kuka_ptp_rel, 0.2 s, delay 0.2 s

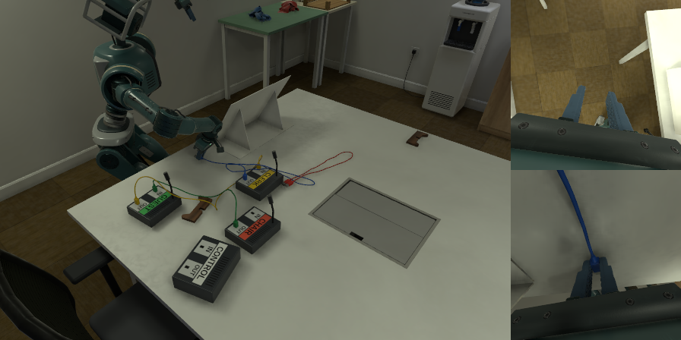R joints 85 59 -115 112 -77 65 -97, 314 -219 19, -34 25 -91, -61 -79 1, 14. L joints 39 118 -12 100 110 -91 21, 328 533 433, 39 14 -91, 34 -94 0, 35. Torso joints 342. Base. Camera 357 -1648 983, 12 79 -60, 99 -15 0

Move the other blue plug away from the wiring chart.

R: PTP_REL {A1 -0.14, A2 -0.01, A3 -0.06, A4 0.08, A5 -0.17, A6 -0.15, A7 0.10}
R: GRIP(28.7)
